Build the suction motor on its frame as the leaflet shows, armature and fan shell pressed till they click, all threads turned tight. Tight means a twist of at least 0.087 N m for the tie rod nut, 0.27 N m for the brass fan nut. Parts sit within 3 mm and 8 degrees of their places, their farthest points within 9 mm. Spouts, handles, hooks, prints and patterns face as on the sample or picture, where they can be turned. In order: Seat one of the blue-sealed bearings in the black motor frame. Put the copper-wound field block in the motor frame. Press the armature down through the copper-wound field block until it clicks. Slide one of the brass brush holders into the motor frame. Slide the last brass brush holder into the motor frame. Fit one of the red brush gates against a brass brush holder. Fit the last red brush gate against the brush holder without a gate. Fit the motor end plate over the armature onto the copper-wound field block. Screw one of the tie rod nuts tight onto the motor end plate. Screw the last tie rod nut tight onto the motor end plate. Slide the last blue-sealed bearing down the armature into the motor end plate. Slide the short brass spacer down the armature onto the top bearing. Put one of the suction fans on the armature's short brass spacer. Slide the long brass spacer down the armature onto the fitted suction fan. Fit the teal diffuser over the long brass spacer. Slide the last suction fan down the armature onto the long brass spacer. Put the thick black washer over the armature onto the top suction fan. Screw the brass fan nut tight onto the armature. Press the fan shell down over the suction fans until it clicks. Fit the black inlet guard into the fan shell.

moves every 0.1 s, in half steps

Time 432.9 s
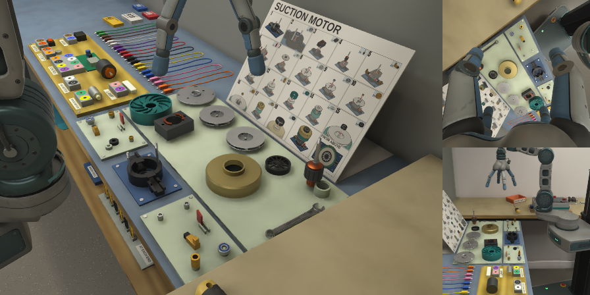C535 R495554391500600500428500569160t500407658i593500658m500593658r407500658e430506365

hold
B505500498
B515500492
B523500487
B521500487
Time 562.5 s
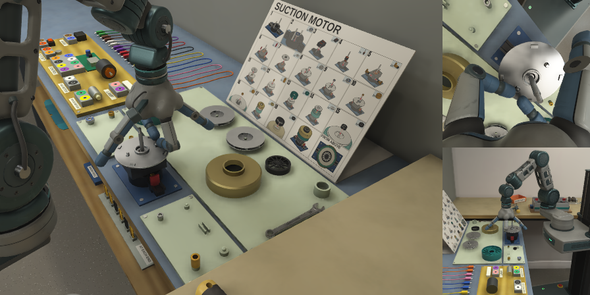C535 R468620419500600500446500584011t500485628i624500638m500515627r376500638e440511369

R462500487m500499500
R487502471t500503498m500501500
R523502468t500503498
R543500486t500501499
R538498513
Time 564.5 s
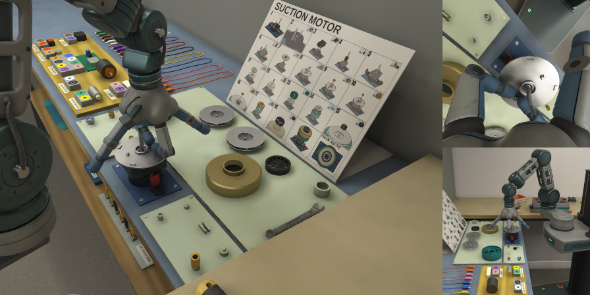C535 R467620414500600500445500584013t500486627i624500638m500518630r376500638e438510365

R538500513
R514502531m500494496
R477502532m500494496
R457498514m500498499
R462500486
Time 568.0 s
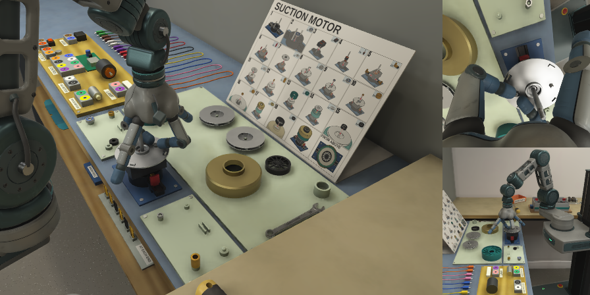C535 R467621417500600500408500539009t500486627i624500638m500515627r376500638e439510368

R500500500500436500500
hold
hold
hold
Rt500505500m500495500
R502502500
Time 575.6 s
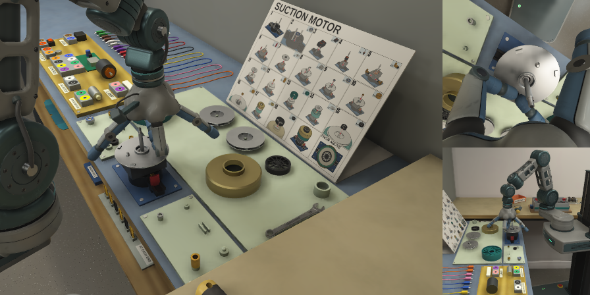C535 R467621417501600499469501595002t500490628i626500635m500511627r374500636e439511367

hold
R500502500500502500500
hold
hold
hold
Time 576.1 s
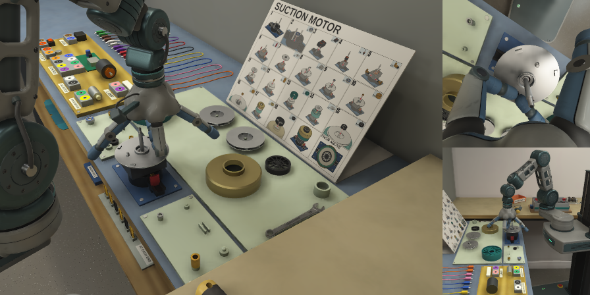C535 R467621417501600500470500595002t500490628i626500635m500511627r374500636e439511367

R500502500500514500500
R500502500500526500500
R500502500500532500500
R500502500500532500500
R500502500500522500500
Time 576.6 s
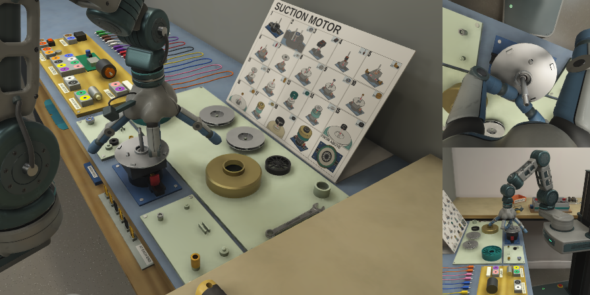C535 R467621417501600500488501599002t500490628i626500635m500511627r374500636e439511367

hold
hold
hold
R500502500500514502500
R500502500500528500500
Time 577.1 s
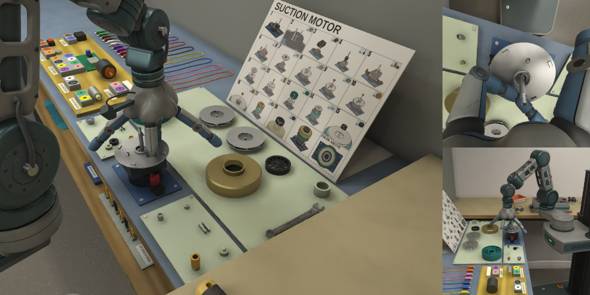C535 R467621417500600499497501600002t500490628i626500635m500511627r374500636e439511368

R500502500500534500500
R500502500502532500500
R500502500502520500500
R500502500500508500500
hold
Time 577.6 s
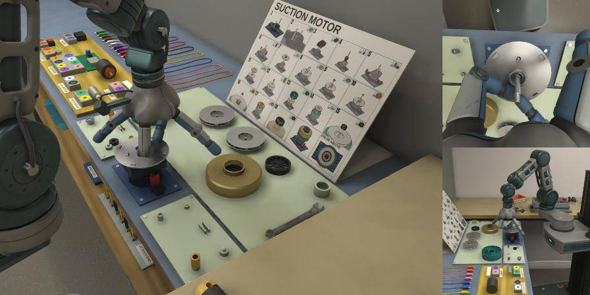C535 R467621417501600500518500598002t500490628i626500635m500511627r374500636e439511367

hold
hold
hold
hold
hold
Rt500507494m500488488
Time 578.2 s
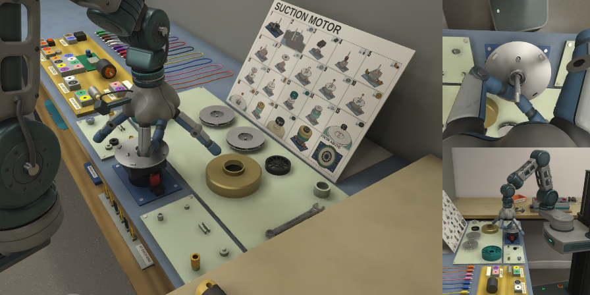C535 R467621417501600500518500598002t500490628i626500635m500511627r374500636e439511367

Rt500502499m500497498
Rt500498500m500502500
Rt500496500m500504500
Rt500492500m500507500
Ri499500501m500507500r501500501
Rt500496500i498500502m500504500
Rm500501500r501500502
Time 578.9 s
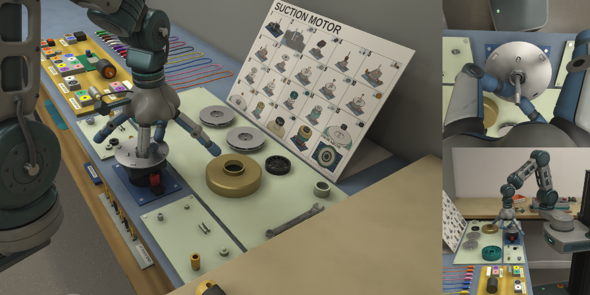C535 R467621416500600500518500598016t500482628i626500636m500518627r375500636e439511368

hold
Ri499500501
hold
hold
R500494500
R500480500
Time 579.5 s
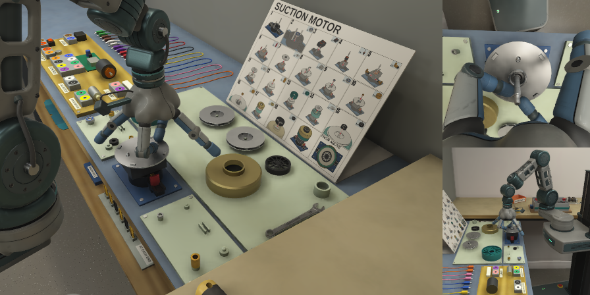C535 R467621416500600500518500598016t500482628i624500638m500518627r375500638e439511367

R500464500
R500452500
R500450500
R500454498
R501464494500502500500
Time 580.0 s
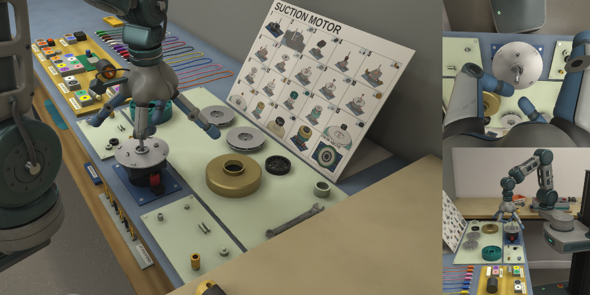C535 R467610416501600500518500598016t500482628i624500638m500518627r376500638e436509361

R501480484500504500500
R504498466500508500500
R507516440500514502500
R512530419500520500500
R515544401500522500500
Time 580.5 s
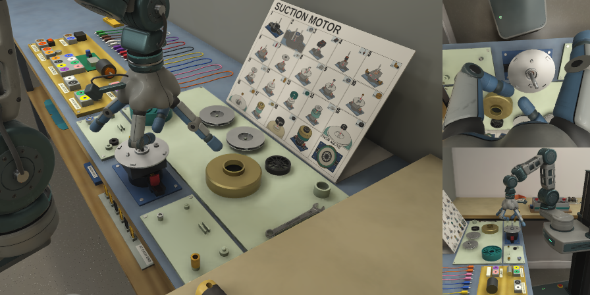C535 R468609407500600500526500597016t500482628i624500638m500518627r376500638e432508354

R516550397500522500500
R513554403500522500500
R512552419498520500500
R507542442498514500500
R505528464500508500500
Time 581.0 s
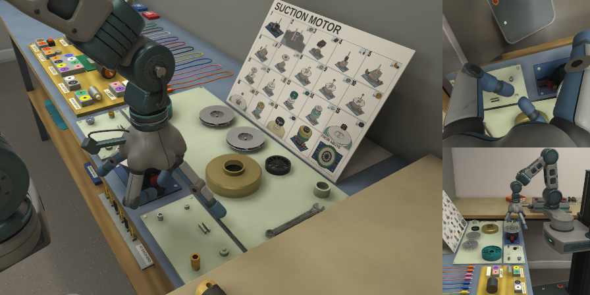C535 R472623382500600500545500590016t500482628i624500638m500518627r376500638e432508348

R501512482
hold
hold
R502512502498498500500
R502524502498496500500
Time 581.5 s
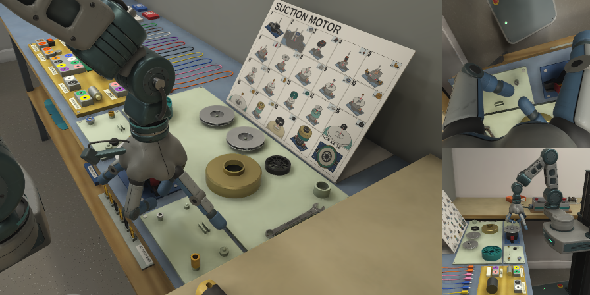C535 R472625380500600500546500589016t500482628i624500638m500518627r376500638e433509349

R502530502500496500500e518512512
R500530500500496500500e515516507
R498524498e511510508
R500518500
R502516502
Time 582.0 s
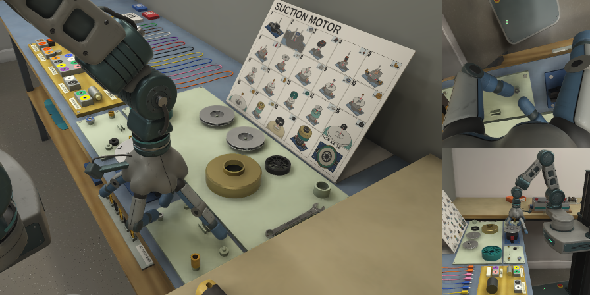C535 R472632380500600499543501590016t500482628i624500638m500518627r376500638e437511352

R498516500
R498510500
hold
hold
Rt500505500m500495500
hold
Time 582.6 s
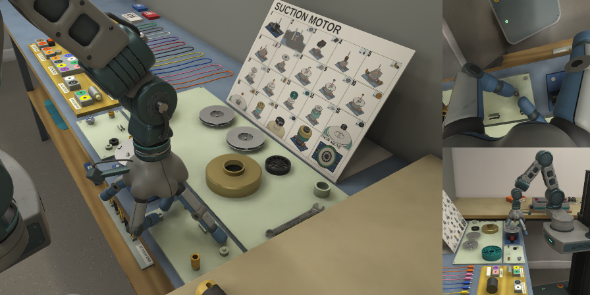C535 R472635380500600499543501590016t500482628i624500638m500517627r376500638e438512353

Rt500505500m500495500
Rt500505500m500495500
Rt500505500m500495500
Rt500505500m500495500
Rt500501500m500499500
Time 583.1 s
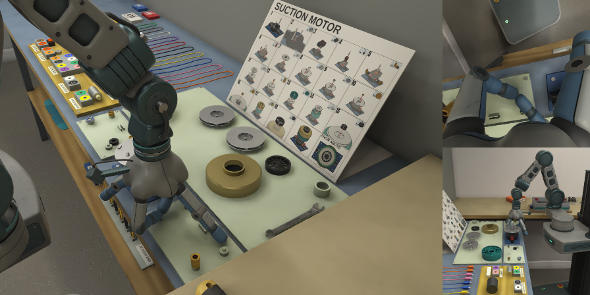C535 R472634380500600499543500590002t500490629i624500638m500511628r376500638e438512353

Rt500501498i499500501m500497497r501500501
Rt500503496i496500503m500495495r504500504
Rt500504496i493500506m500494494r507500506
Rt500504496r507500506
R500498500i493500505r507500506
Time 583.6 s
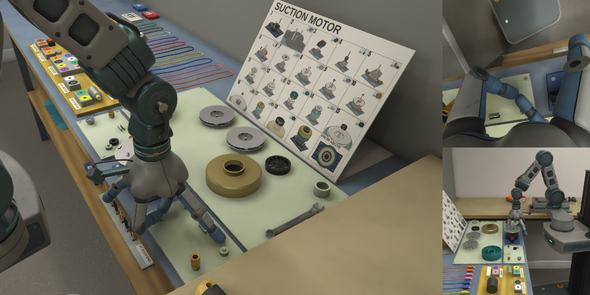C535 R472634380500600499543500590002t500490628i619500642m500511628r379500641e438512353

R500486500i493500505r507500505
R500472502500498500500i493500505r507500505
R499458504502494500500i493500505r507500505
R494452509500486500500i493500504r507500505
R488446518500468500500i493500504r507500505
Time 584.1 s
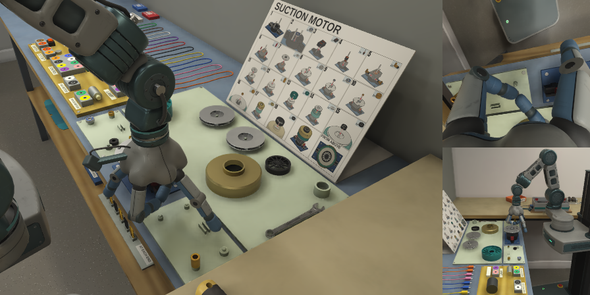C535 R472628380500600500540500591002t500490628i610500649m500511628r388500647e433510349

R480442531500450500500t500503497i493500504r507500505
R474440540500436500500r506500504
R473444544500430500500i496500503r504500502
R473458546500428502500i496500503r500500499
R473472544498428502500i495500503r499500499
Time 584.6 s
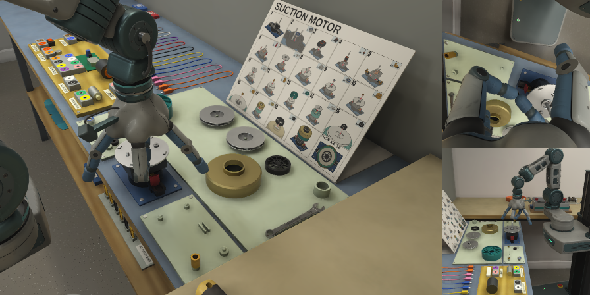C535 R466613389501600500490500599002t500490628i602500653m500511628r396500653e426508344

R473484544500428500500r503500501
R471492543500428500500r506500503
R471500543500428500500
R473506546500428500500
R473516544500432500500
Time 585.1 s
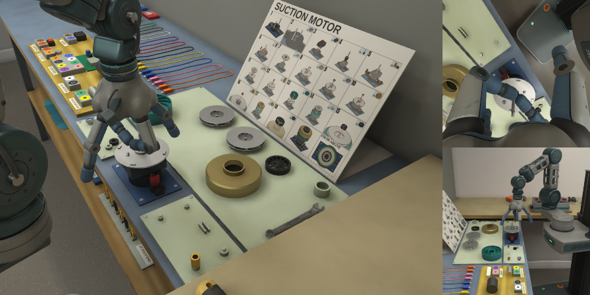C535 R458610402501600500425501567002t500490628i598500656m500511628r401500655e428508348

R476526538500440500500
R483530525500458500500
R491530513500476500500
R497518504
R500506502
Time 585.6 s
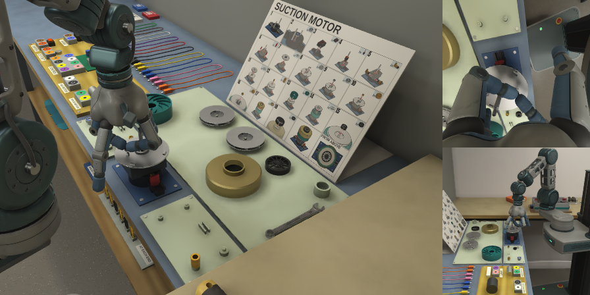C535 R454617408501600500408501538002t500490628i598500656m500511628r401500655e431508355

R500500500502500500500
hold
R500500500500500500500
hold
hold
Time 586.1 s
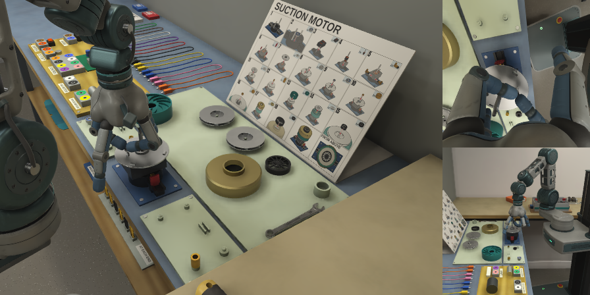C535 R454617408501600500407501538002t500490628i598500656m500511628r401500655e431508355

R500502500
R500506500
R500508500
R500508500
R500508500
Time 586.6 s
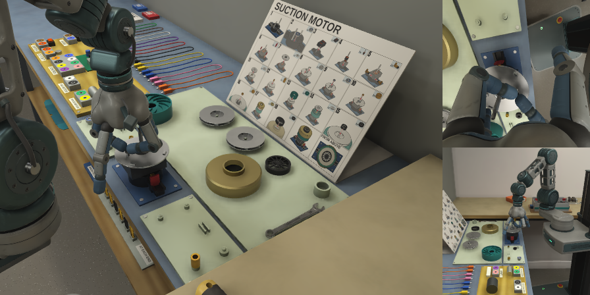C535 R454618408501600500407501538002t500490628i598500656m500511628r401500655e432508356

R500508500
R500506500
Rt500503498m500494493r502500501
hold
hold
R500502500500524502500t500501499m500497497r500500499
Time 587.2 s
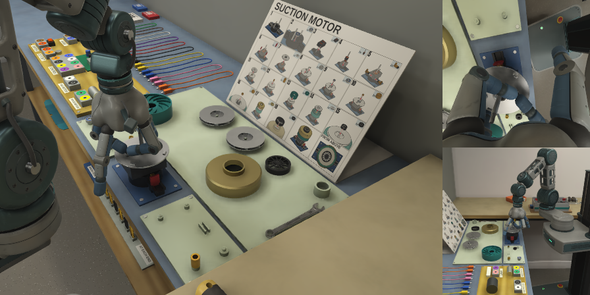C535 R454619408501600500407501538002t500490627i598500656m500511628r402500656e432508357

R500502500500546502500t500499500m500500501r499500499
R500502500500554502500t500498500m500502500
R500502500500556500500t500496500m500504500r499500500
R500500500500556500500
R500500500500552500500
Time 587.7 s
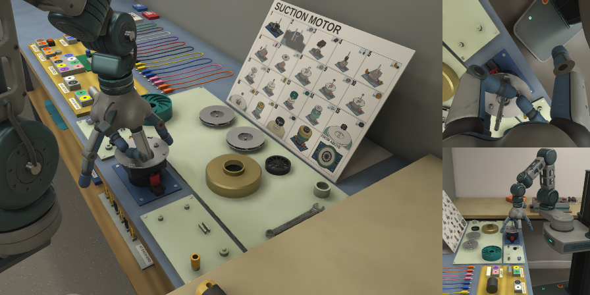C535 R454620408500600500435500576008t500487627i598500656m500514627r401500655e432508357

R500502500500532500500
R501504496
R503504484
R507502475
R518500489r502500501
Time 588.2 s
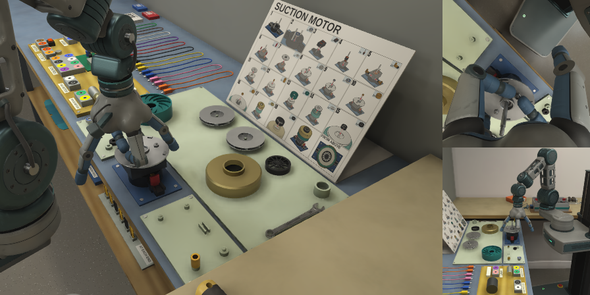C535 R454620407500600500446500584011t500486627i598500656m500516628r400500655e432508356

R527504507
R509506526m500495499e507508526
R475504532m500495499
R459498514m500497500
R463500489500500500500i510500495m500499500r490500495
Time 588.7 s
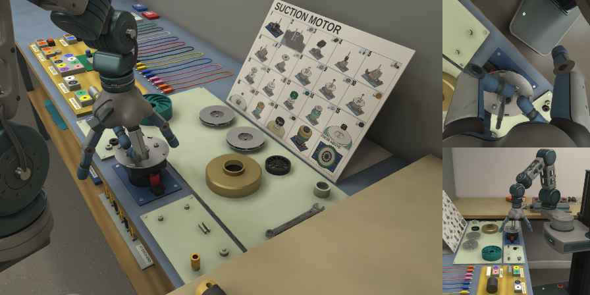C535 R454620411501600500447501585012t500484628i598500656m500514628r402500656e432509359

R486502469m500501500
R519504467t500503499
R541502486r499500499
R539500512r501500500
R516502534
